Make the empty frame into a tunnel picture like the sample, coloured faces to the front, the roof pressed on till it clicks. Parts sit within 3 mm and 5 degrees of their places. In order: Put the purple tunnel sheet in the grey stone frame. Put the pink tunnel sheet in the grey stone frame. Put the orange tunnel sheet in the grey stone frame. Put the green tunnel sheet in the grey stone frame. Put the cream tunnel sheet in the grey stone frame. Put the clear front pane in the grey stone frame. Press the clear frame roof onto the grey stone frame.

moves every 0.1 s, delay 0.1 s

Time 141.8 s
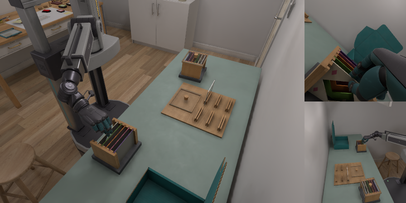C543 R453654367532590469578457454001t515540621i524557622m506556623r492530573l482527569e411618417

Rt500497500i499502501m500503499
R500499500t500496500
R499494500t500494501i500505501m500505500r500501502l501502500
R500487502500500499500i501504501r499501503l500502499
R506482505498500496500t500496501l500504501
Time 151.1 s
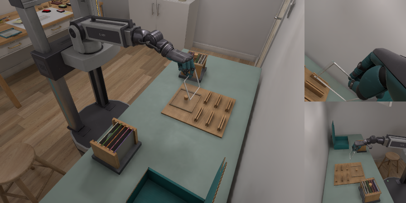C543 R537623419537585463575449457000t515542621i522553621m506553623r492529568l483528572e474597460

R458500453
R455500457500501502500
R451500461501501504500
R448500465502501506500
R446500471503501507500
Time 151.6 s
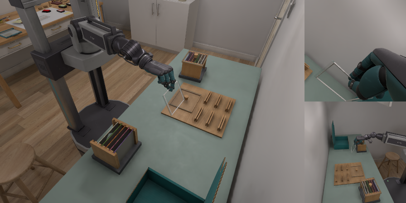C543 R513623397535585461575450457000t515542621i522553621m506553623r492529568l483528572e456596443

R444500476503501509500
R442499481504501511500
R441499484505501513500
R442500483507501514500
R445500480508501515500
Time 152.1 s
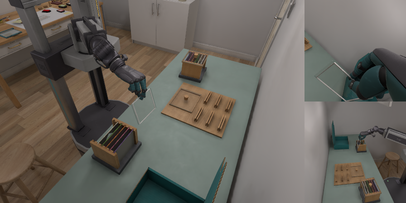C543 R482622386520592467582466454000t515542621i522553621m506553622r492529568l483528572e436588433

R447500474508501516500
R449500470508501516500
R458502472507501514500
R468503477506501512500
R479504485504500508500
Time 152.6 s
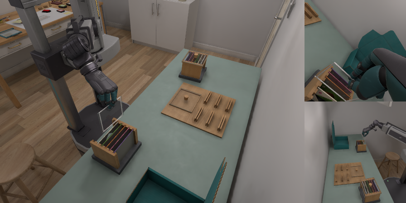C543 R455623374496598480587493450000t515542621i522554621m506553622r492529568l483528572e425581416

R487504491
R495503496
R499501499500501501500
hold
hold
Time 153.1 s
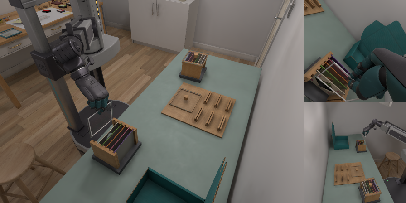C543 R450624370491598482587499450000t515542621i522554621m506553622r492529568l483528572e423581414

hold
hold
R502501500
hold
R502500501
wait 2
